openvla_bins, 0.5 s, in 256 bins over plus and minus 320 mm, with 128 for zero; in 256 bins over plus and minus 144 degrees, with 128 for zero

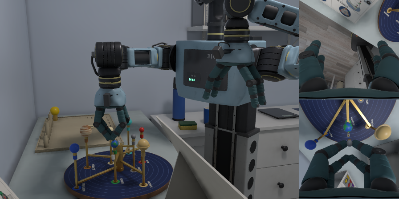R -106 96 804, 1 97 22, 100 1 -7, 6, tips 18 -10 131, 19 12 131, -19 5 130, -19 -6 130. L 206 -6 711, 0 98 21, -70 -15 70, 112, tips 19 66 131, 19 -66 131, -19 -66 131, -19 66 131. Base. Camera 448, 0 -98 -21

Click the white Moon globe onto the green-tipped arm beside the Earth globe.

128 134 129 128 128 128 0 128 128 128 128 128 128 128 128 128 128 128 128 128 128 128 128 128 128 255 128 128 128 128 128 128 128 128 128 128 128 128 128 128 128
